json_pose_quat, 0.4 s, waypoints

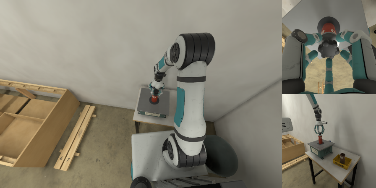R 556 -3 306, 0 -1 -100, -98 18 0, 59, tips 0 -37 147, 35 -11 147, 22 30 147, -22 31 146, -35 -11 146. Base. Camera 14 180 1061, 57 -5 -82, -9 -100 0
{"arm": {"position": [0.556, -0.003, 0.306], "rotation": [0.003, 0.640, -0.768, 0.001], "gripper": 0.059, "thumb": [0.000, -0.037, 0.147], "index": [0.035, -0.011, 0.147], "middle": [0.022, 0.030, 0.147], "ring": [-0.022, 0.031, 0.146], "little": [-0.035, -0.011, 0.146]}, "base": [0.000, 0.000, 0.000]}

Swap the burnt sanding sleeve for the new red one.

{"arm": {"position": [0.556, -0.003, 0.304], "rotation": [0.003, 0.638, -0.770, 0.001], "index": [0.035, -0.011, 0.146], "little": [-0.036, -0.011, 0.146]}}
